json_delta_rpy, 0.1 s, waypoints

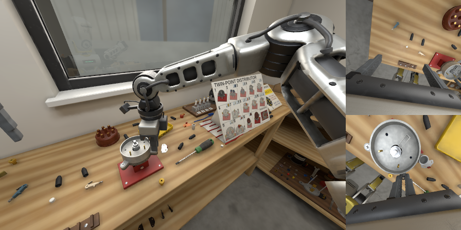R 416 -57 121, 0 0 -100, 94 -35 0, 10. L 400 300 243, 0 -1 -100, 33 -94 1, 110. Base. Head -18 31. Camera 126 -28 413, 82 -26 -51, -31 -95 0

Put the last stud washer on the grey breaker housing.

{"right": {"position": {"x": -0.3, "y": -1.0, "z": -1.1}, "rotation": {"roll": -0.1, "pitch": 0.1, "yaw": -0.5}, "grip": 0.00}, "left": {"position": {"x": 0.0, "y": -0.3, "z": -0.1}, "rotation": {"roll": 0.1, "pitch": -0.1, "yaw": 0.5}}}
